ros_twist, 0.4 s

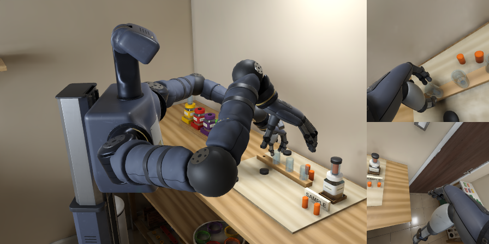R 486 -148 389, 0 0 -100, 100 0 0, 96, tips 15 -12 123, 21 106 124, 4 106 125, -13 107 122, -28 104 102. L 541 403 86, 0 -1 -100, -75 -66 1, 36, tips 15 -21 124, 23 -73 125, 6 -72 125, -10 -40 66, -21 -39 60. Base. Camera 323 -1098 857, -10 92 -39, 99 9 -5

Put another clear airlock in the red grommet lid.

right_twist: {linear: {x: 0.000, y: 0.000, z: 0.000}, angular: {x: 0.00, y: 0.00, z: 0.00}}
right_gripper: {position: 0.096}
right_thumb: {thumb_x: 0.000, thumb_y: 0.000, thumb_z: 0.000}
right_index: {index_x: 0.000, index_y: 0.000, index_z: 0.000}
right_middle: {middle_x: 0.000, middle_y: 0.000, middle_z: 0.000}
right_ring: {ring_x: 0.000, ring_y: 0.000, ring_z: 0.000}
right_little: {little_x: 0.000, little_y: 0.000, little_z: 0.000}
left_twist: {linear: {x: 0.001, y: 0.000, z: -0.029}, angular: {x: 0.00, y: 0.00, z: 0.00}}
left_gripper: {position: 0.026}
left_thumb: {thumb_x: 0.000, thumb_y: -0.006, thumb_z: 0.000}
left_index: {index_x: 0.000, index_y: 0.013, index_z: 0.000}
left_middle: {middle_x: 0.000, middle_y: 0.012, middle_z: 0.000}
left_ring: {ring_x: 0.000, ring_y: 0.000, ring_z: 0.000}
left_little: {little_x: 0.000, little_y: 0.000, little_z: 0.000}
cmd_vel: {linear: {x: 0.000, y: 0.000}, angular: {z: 0.000}}
